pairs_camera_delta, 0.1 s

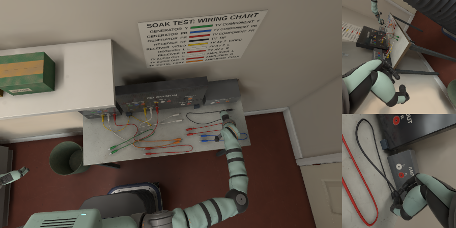R 295 19 1209, 38 8 92, -30 -93 21, 2, tips 15 28 90, 15 48 92, 5 38 53. L -698 267 1059, -17 -10 98, -91 39 -11, 8, tips 15 -24 91, 15 -54 92, 6 -36 62. Base. Camera 1218, 0 -28 -96

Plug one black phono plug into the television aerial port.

R: position x=-24 y=+5 z=-14 rotation rx=-0.6 ry=-1.5 rz=-5.0 grip=-2 thumb thumb_x=+2 thumb_y=+10 thumb_z=-5 index index_x=+2 index_y=-9 index_z=-5 middle middle_x=+0 middle_y=+0 middle_z=+0 | L: position x=+0 y=+0 z=+0 rotation rx=+0.0 ry=+0.1 rz=+0.0 grip=+1 thumb thumb_x=+0 thumb_y=+0 thumb_z=+0 index index_x=+0 index_y=+1 index_z=+0 middle middle_x=+0 middle_y=+0 middle_z=+0 | base forward=+0 left=+0 turn_left=+0.0
